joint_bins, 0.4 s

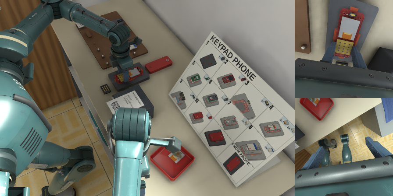R joints 94 45 -63 115 -74 115 -106, 374 -182 220, 0 0 -100, 0 -100 0, 110. L joints 81 66 -85 114 85 -88 65, 409 297 31, 0 0 -100, 29 -96 0, 41. Torso joints 256. Base. Camera 348 -430 841, 13 58 -80, 98 -21 0

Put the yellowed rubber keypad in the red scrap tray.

128 128 128 128 128 128 128 255 130 128 130 129 130 125 128 64 128 128 128 128
